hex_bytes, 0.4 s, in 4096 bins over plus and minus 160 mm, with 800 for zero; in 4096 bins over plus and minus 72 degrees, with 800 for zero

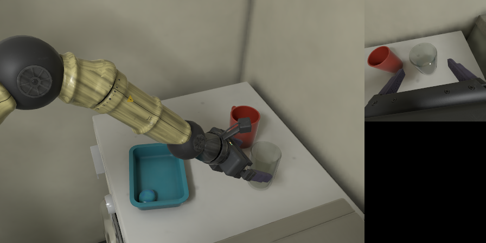R 165 615 557, 70 63 35, 44 1 -90, 110. Camera 719, 0 66 75, 100 0 0

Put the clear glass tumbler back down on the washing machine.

8C17FC4E580279780200F
